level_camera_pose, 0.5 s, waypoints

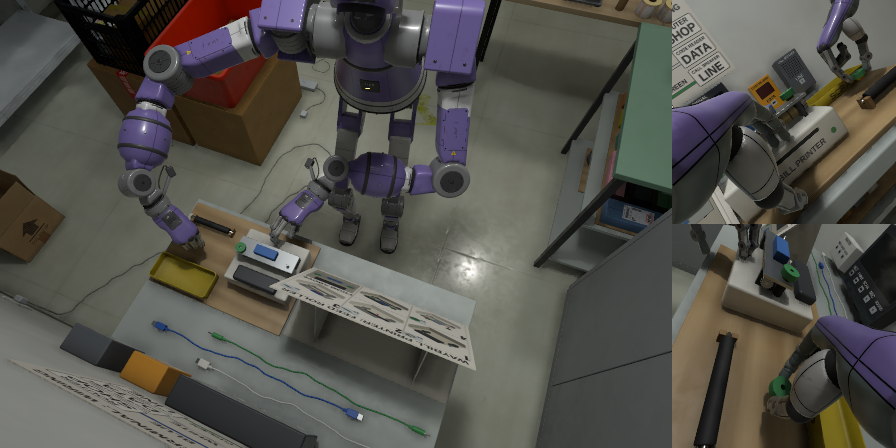R -442 1037 486, 0 100 0, 71 0 -70, 12, tips 15 28 124, 15 65 126, 7 44 66, -10 41 59. L -198 1034 497, -36 85 -38, 59 52 62, 61, tips 15 -9 124, 24 -85 126, 6 -85 125, -10 -40 66. Base. Camera 1086, -5 89 45, 100 6 0
R389759371500600500571500430012t500500500i500500500m500500500r500500500 L450759374464585462559552562061t500500500i500500500m500500500r500500500 B500500500

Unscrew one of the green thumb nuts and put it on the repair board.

R389765371500600500563500422000t500505499i501494499 L451760374466587464559550563046m499509500
